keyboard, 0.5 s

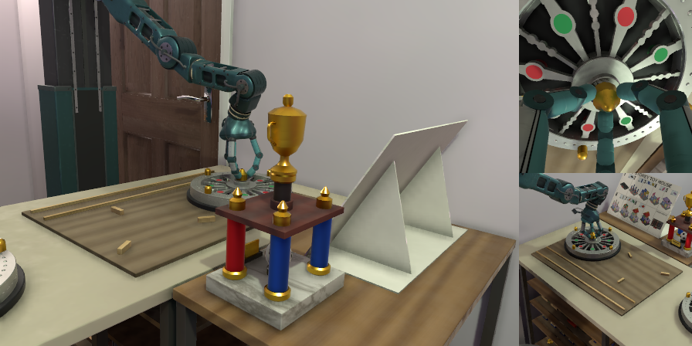R -37 271 1102, 12 99 -10, 63 -15 -76, 27, tips 0 -20 151, 20 11 152, -19 11 151. Base. Camera 353, 1 24 97, 100 -5 0

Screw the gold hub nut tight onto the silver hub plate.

> d1 s1 i9 e58 j3 x15 index 0 0 -1 middle 0 1 1
